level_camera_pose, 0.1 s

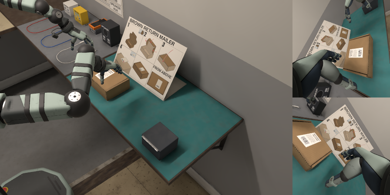R -166 822 941, 5 100 6, 65 -8 75, 81, tips 12 -10 103, 17 88 104, 3 90 106, -11 90 102. L -327 802 1135, -1 100 0, -100 -1 -2, 81, tips 12 10 103, 18 -89 104, 4 -89 105, -11 -90 102. Base. Camera 1868, 0 72 70, 100 -1 0
R458706485505600506565492575081t500500500i500500500m500500500r500500500 L418701534499600500400499498081t500500500i500500500m500500500r500500500 B500500500

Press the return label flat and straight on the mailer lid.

done
